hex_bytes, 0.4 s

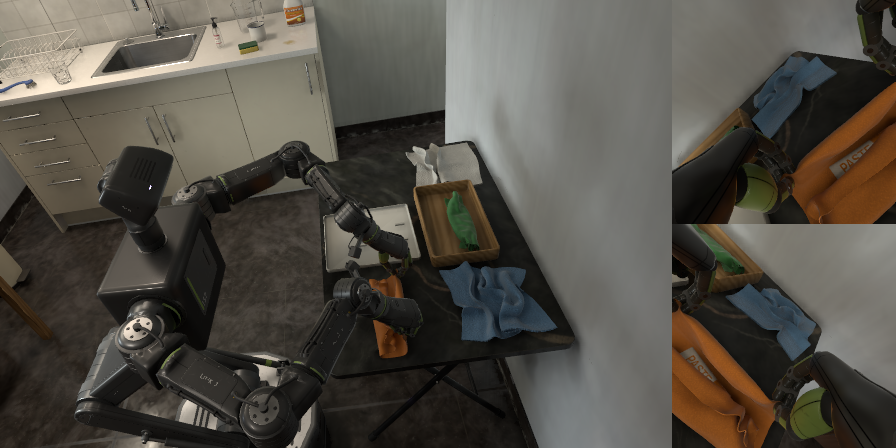R 22 961 671, 0 100 0, 98 0 20, 0, tips 15 41 122, 23 54 124, 7 55 123, -10 43 56, -22 41 51. L 22 979 875, 0 100 1, -99 0 12, 0, tips 16 -43 122, 24 -56 125, 6 -55 124, -10 -43 56, -22 -41 51. Base. Camera 1029, -10 66 74, 99 15 0

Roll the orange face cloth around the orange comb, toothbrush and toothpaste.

81977F7E8800800800FFF80080080080080080080080080080080080080080080080C8AE7A9800800800FFF800800800800800800800800800800800800800800800800800800
